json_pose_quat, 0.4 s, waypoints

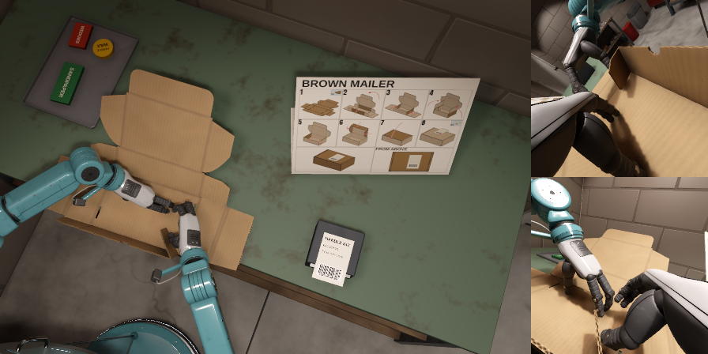R 497 -35 874, 16 57 -80, 96 12 27, 49, tips 14 14 124, 21 78 125, 4 78 125. L 531 61 835, 13 -1 -99, 4 100 -1, 94, tips 15 8 124, 20 -102 125, 2 -101 125. Base. Camera 324 -338 2173, 27 10 -96, 36 -93 0
{"right": {"position": [0.497, -0.035, 0.874], "rotation": [0.127, -0.600, -0.736, -0.286], "gripper": 0.049, "thumb": [0.014, 0.014, 0.124], "index": [0.021, 0.078, 0.125], "middle": [0.004, 0.078, 0.125]}, "left": {"position": [0.531, 0.061, 0.835], "rotation": [0.064, 0.022, 0.998, -0.005], "gripper": 0.094, "thumb": [0.015, 0.008, 0.124], "index": [0.020, -0.102, 0.125], "middle": [0.002, -0.101, 0.125]}, "base": [0.000, 0.000, 0.000]}

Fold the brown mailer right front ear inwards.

{"right": {"position": [0.468, -0.007, 0.858], "rotation": [0.128, -0.601, -0.731, -0.297], "gripper": 0.047, "thumb": [0.015, 0.016, 0.125]}, "left": {"position": [0.527, 0.065, 0.821], "rotation": [0.056, 0.027, 0.998, 0.003], "gripper": 0.091, "thumb": [0.016, 0.005, 0.125], "index": [0.021, -0.099, 0.126], "middle": [0.004, -0.100, 0.125]}}
